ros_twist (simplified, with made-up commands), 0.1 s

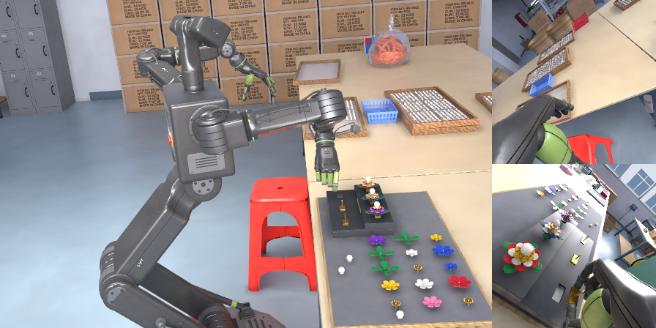R 415 -83 56, 1 0 -100, -25 -97 0, 15, tips 17 26 107, 18 66 108, 6 44 64, -10 42 57, -22 41 52. L 315 456 253, 0 0 -100, -100 0 0, 96, tips 15 12 123, 21 -106 124, 4 -106 125, -13 -107 122, -28 -104 102. Base. Camera -153 -1725 815, 17 92 -35, 97 -21 -9

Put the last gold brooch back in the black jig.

right_twist: {linear: {x: 0.000, y: 0.000, z: 0.000}, angular: {x: 0.00, y: 0.00, z: 0.00}}
right_gripper: {position: 0.000}
right_thumb: {thumb_x: 0.000, thumb_y: 0.000, thumb_z: 0.000}
right_index: {index_x: 0.000, index_y: 0.000, index_z: 0.000}
right_middle: {middle_x: 0.000, middle_y: 0.000, middle_z: 0.000}
right_ring: {ring_x: 0.000, ring_y: 0.000, ring_z: 0.000}
right_little: {little_x: 0.000, little_y: 0.000, little_z: 0.000}
left_twist: {linear: {x: 0.000, y: 0.000, z: 0.000}, angular: {x: 0.00, y: 0.00, z: 0.00}}
left_gripper: {position: 0.096}
left_thumb: {thumb_x: 0.000, thumb_y: 0.000, thumb_z: 0.000}
left_index: {index_x: 0.000, index_y: 0.000, index_z: 0.000}
left_middle: {middle_x: 0.000, middle_y: 0.000, middle_z: 0.000}
left_ring: {ring_x: 0.000, ring_y: 0.000, ring_z: 0.000}
left_little: {little_x: 0.000, little_y: 0.000, little_z: 0.000}
cmd_vel: {linear: {x: 0.000, y: 0.000}, angular: {z: 0.00}}
